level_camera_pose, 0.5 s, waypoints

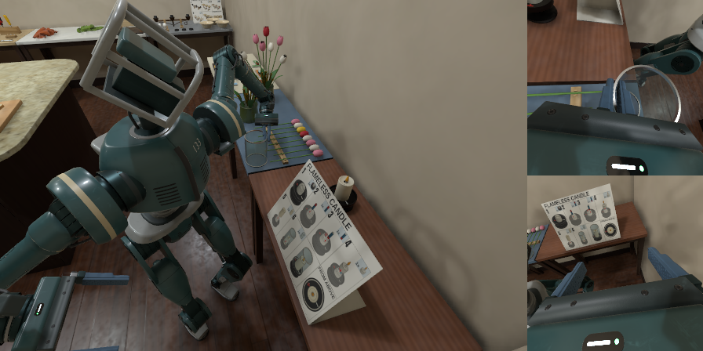R -259 481 159, 85 47 21, 25 -2 -97, 110. L 19 679 986, 2 63 -77, -100 0 -3, 8. Base. Camera 817, 0 68 73, 100 -1 0
R435620290585547521525498403110 L505670497502563423400500497008 B500500500

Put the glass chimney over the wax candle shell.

L509658494502563423400500497000
